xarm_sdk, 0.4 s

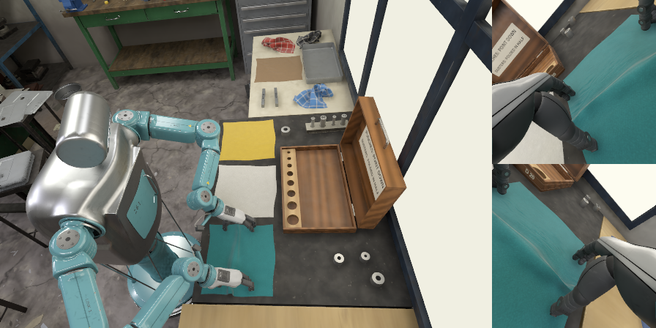R 491 -247 14, 2 0 -100, 100 -1 2, 90, tips 15 -6 124, 22 99 126, 4 99 125. L 492 -41 15, 2 0 -100, -100 1 -2, 90, tips 15 5 124, 21 -99 126, 4 -99 125. Base. Camera 663 -535 1005, -12 63 -77, 99 4 -12
right.set_servo_cartesian([491.4, -247.4, 14.3, 179.0, 0.0, 89.6])
right.set_gripper_position(800)
right.move_thumb(14.6, -6.4, 124.1)
right.move_index(21.6, 98.9, 125.8)
right.move_middle(3.8, 99.0, 125.3)
left.set_servo_cartesian([492.2, -40.9, 14.5, -179.0, 0.2, -90.3])
left.set_gripper_position(794)
left.move_thumb(14.7, 5.5, 124.5)
left.move_index(21.2, -99.3, 125.6)
left.move_middle(4.3, -99.1, 125.3)
base.move(0.0, 0.0, 0.0)

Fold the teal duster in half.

right.set_servo_cartesian([490.8, -247.3, 11.6, 178.8, 0.0, 89.6])
right.set_gripper_position(390)
right.move_thumb(15.9, 29.7, 124.2)
right.move_index(20.1, 77.6, 126.9)
right.move_middle(3.8, 86.8, 125.3)
left.set_servo_cartesian([492.1, -40.9, 11.2, -178.7, 0.3, -90.3])
left.set_gripper_position(393)
left.move_thumb(16.0, -28.7, 124.2)
left.move_index(20.1, -77.9, 126.8)
left.move_middle(4.4, -86.6, 125.2)
base.move(-0.1, 0.0, 0.0)
